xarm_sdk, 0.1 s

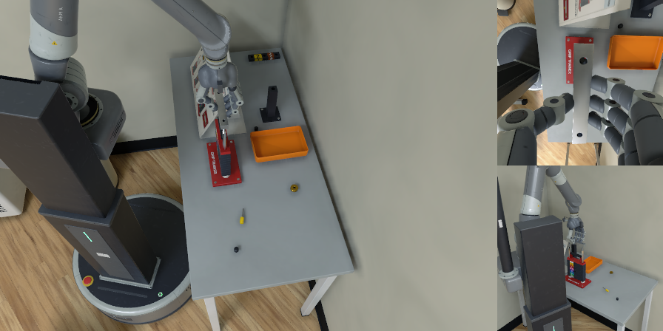R 233 -374 1074, 0 -2 -100, 33 -95 2, 18, tips 0 -20 173, 30 21 177, 0 22 177, -30 22 177. Base. Camera -561 -576 1981, 54 7 -84, 17 -99 3
arm.set_servo_cartesian([232.7, -373.5, 1073.9, 178.8, 0.4, 19.0])
arm.set_gripper_position(100)
arm.move_thumb(0.0, -19.6, 173.3)
arm.move_index(30.3, 21.0, 177.0)
arm.move_middle(0.0, 21.5, 176.7)
arm.move_ring(-30.3, 21.8, 176.9)
base.move(0.0, 0.0, 0.0)

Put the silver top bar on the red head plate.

arm.set_servo_cartesian([232.7, -373.5, 1063.7, 178.8, 0.4, 19.0])
arm.set_gripper_position(16)
arm.move_thumb(0.0, 2.4, 164.3)
arm.move_index(30.3, 4.6, 171.0)
arm.move_middle(0.0, 8.1, 171.8)
arm.move_ring(-30.3, 6.4, 171.9)
